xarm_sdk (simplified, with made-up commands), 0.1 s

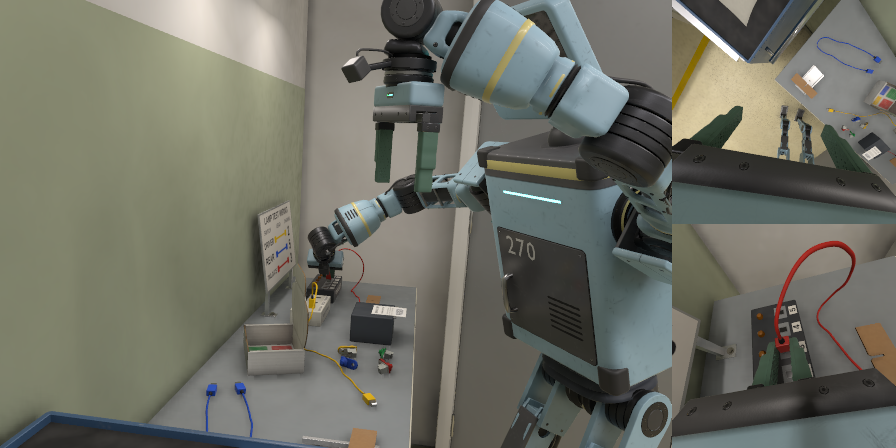R 260 -805 76, -36 -66 -66, -88 48 1, 17. L 538 234 486, 0 0 -100, 0 -100 0, 110. Base. Camera 876 907 542, -34 -93 -16, -94 34 5
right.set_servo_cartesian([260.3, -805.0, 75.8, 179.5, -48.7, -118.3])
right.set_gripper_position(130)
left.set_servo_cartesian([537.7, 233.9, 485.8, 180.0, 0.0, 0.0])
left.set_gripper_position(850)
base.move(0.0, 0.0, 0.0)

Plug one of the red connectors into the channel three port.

right.set_servo_cartesian([260.3, -805.0, 67.8, 179.5, -48.5, -118.2])
right.set_gripper_position(0)
left.set_servo_cartesian([537.7, 233.8, 485.7, 180.0, 0.0, 0.0])
base.move(0.1, 0.0, 0.0)
